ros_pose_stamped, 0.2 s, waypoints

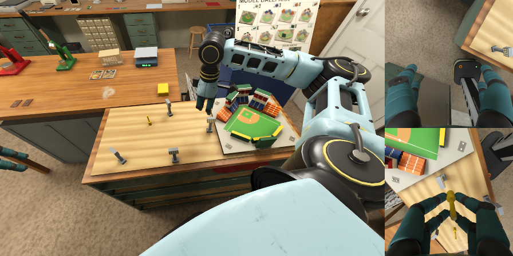R 429 -297 182, 1 1 -100, -64 77 0, 11, tips 18 -10 131, 19 17 131, -19 6 130, -19 -6 130. L 466 307 248, 0 0 -100, 0 -100 0, 112, tips 19 66 131, 19 -66 131, -19 -66 131, -19 66 131. Base. Head -32 53. Camera 117 -40 579, 51 -32 -80, -53 -85 0
right_pose: {position: {x: 0.4291, y: -0.2970, z: 0.1822}, orientation: {x: -0.338, y: 0.941, z: 0.001, w: 0.004}}
right_gripper: {position: 0.0111}
right_thumb: {thumb_x: 0.0182, thumb_y: -0.0099, thumb_z: 0.1310}
right_index: {index_x: 0.0186, index_y: 0.0174, index_z: 0.1312}
right_middle: {middle_x: -0.0186, middle_y: 0.0063, middle_z: 0.1303}
right_ring: {ring_x: -0.0186, ring_y: -0.0061, ring_z: 0.1303}
left_pose: {position: {x: 0.4665, y: 0.3069, z: 0.2476}, orientation: {x: 1.000, y: 0.000, z: -0.001, w: 0.001}}
left_gripper: {position: 0.1117}
left_thumb: {thumb_x: 0.0186, thumb_y: 0.0661, thumb_z: 0.1310}
left_index: {index_x: 0.0186, index_y: -0.0661, index_z: 0.1310}
left_middle: {middle_x: -0.0186, middle_y: -0.0661, middle_z: 0.1310}
left_ring: {ring_x: -0.0186, ring_y: 0.0661, ring_z: 0.1310}
base: {forward: 0.0000, left: 0.0000, turn_left: 0.000}
head: {pan: -0.560, tilt: 0.918}

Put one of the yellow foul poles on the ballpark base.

right_pose: {position: {x: 0.4004, y: -0.3616, z: 0.1622}, orientation: {x: -0.326, y: 0.945, z: 0.000, w: -0.002}}
right_gripper: {position: 0.0000}
right_thumb: {thumb_x: 0.0182, thumb_y: -0.0040, thumb_z: 0.1286}
right_index: {index_x: 0.0186, index_y: 0.0083, index_z: 0.1281}
right_middle: {middle_x: -0.0186, middle_y: 0.0002, middle_z: 0.1276}
right_ring: {ring_x: -0.0186, ring_y: -0.0001, ring_z: 0.1276}
left_pose: {position: {x: 0.4669, y: 0.3072, z: 0.2474}, orientation: {x: 1.000, y: 0.000, z: 0.000, w: 0.000}}
base: {forward: 0.0001, left: 0.0003, turn_left: 0.000}
head: {pan: -0.558, tilt: 0.919}
